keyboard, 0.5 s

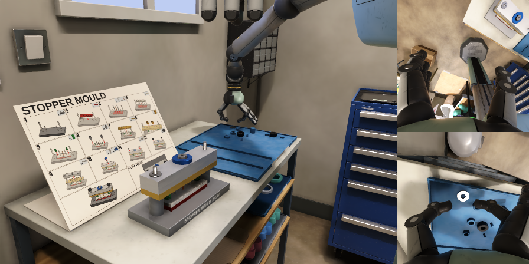R 159 382 1325, 0 100 0, 97 0 -26, 38, tips 0 -29 129, 23 103 129, 0 27 130, -23 103 129. L 45 -28 399, 0 100 0, 15 0 99, 126, tips 0 76 145, 23 -74 147, 0 -74 147, -23 -74 147. Base. Camera 418, 0 31 95, 100 -1 0

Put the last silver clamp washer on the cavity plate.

R> f21 s3 e1
